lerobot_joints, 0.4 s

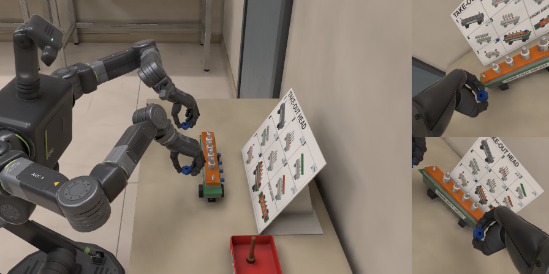R joints 105 29 -82 107 -112 78 -123, 513 -20 959, 0 0 -100, 92 39 0, 25, tips 15 26 124, 21 66 125, 4 66 125, -12 61 122, -28 63 110. L joints 105 52 -79 125 65 -103 90, 465 217 960, 0 0 -100, -92 -39 0, 23, tips 16 -28 124, 21 -68 126, 4 -66 125, -13 -62 122, -27 -63 109. Torso joints 193. Base. Camera 689 -1034 1773, -10 82 -56, 99 14 3
{"right_j1.pos": 105.4, "right_j2.pos": 28.9, "right_j3.pos": -81.7, "right_j4.pos": 106.8, "right_j5.pos": -111.5, "right_j6.pos": 78.4, "right_j7.pos": -123.4, "right_grip.pos": 26, "right_thumb_x.pos": 15.1, "right_thumb_y.pos": 26.0, "right_thumb_z.pos": 123.9, "right_index_x.pos": 21.4, "right_index_y.pos": 65.7, "right_index_z.pos": 125.5, "right_middle_x.pos": 4.1, "right_middle_y.pos": 66.1, "right_middle_z.pos": 125.1, "right_ring_x.pos": -12.3, "right_ring_y.pos": 60.6, "right_ring_z.pos": 121.7, "right_little_x.pos": -28.0, "right_little_y.pos": 62.5, "right_little_z.pos": 109.5, "left_j1.pos": 105.2, "left_j2.pos": 52.4, "left_j3.pos": -78.7, "left_j4.pos": 125.5, "left_j5.pos": 65.4, "left_j6.pos": -103.3, "left_j7.pos": 89.6, "left_grip.pos": 24, "left_thumb_x.pos": 15.5, "left_thumb_y.pos": -28.4, "left_thumb_z.pos": 123.9, "left_index_x.pos": 20.8, "left_index_y.pos": -67.6, "left_index_z.pos": 125.6, "left_middle_x.pos": 3.9, "left_middle_y.pos": -66.0, "left_middle_z.pos": 125.4, "left_ring_x.pos": -12.9, "left_ring_y.pos": -61.5, "left_ring_z.pos": 121.9, "left_little_x.pos": -27.1, "left_little_y.pos": -63.3, "left_little_z.pos": 109.1, "t1.pos": 192.6, "forward.pos": 0.0, "left.pos": 0.0, "turn_left.pos": 0.0}

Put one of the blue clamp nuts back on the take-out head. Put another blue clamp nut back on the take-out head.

{"right_j1.pos": 103.0, "right_j2.pos": 23.7, "right_j3.pos": -80.4, "right_j4.pos": 87.4, "right_j5.pos": -104.8, "right_j6.pos": 69.1, "right_j7.pos": -149.0, "right_grip.pos": 10, "right_thumb_x.pos": 16.1, "right_thumb_y.pos": 38.0, "right_thumb_z.pos": 120.9, "right_index_x.pos": 20.3, "right_index_y.pos": 56.7, "right_index_z.pos": 123.5, "right_middle_x.pos": 4.1, "right_middle_y.pos": 63.1, "right_middle_z.pos": 124.1, "right_ring_x.pos": -12.3, "right_ring_y.pos": 61.2, "right_ring_z.pos": 121.7, "right_little_x.pos": -27.9, "right_little_y.pos": 63.2, "right_little_z.pos": 109.5, "left_j1.pos": 105.6, "left_j2.pos": 45.6, "left_j3.pos": -82.4, "left_j4.pos": 108.9, "left_j5.pos": 61.0, "left_j6.pos": -103.7, "left_j7.pos": 91.4, "left_grip.pos": 9, "left_thumb_x.pos": 16.3, "left_thumb_y.pos": -42.1, "left_thumb_z.pos": 120.1, "left_index_x.pos": 20.9, "left_index_y.pos": -58.3, "left_index_z.pos": 123.5, "left_middle_x.pos": 4.6, "left_middle_y.pos": -59.8, "left_middle_z.pos": 123.4, "left_ring_x.pos": -12.9, "left_ring_y.pos": -60.5, "left_ring_z.pos": 121.9, "left_little_x.pos": -27.1, "left_little_y.pos": -62.3, "left_little_z.pos": 109.1, "t1.pos": 192.1, "forward.pos": 0.0, "left.pos": 0.0, "turn_left.pos": 0.0}
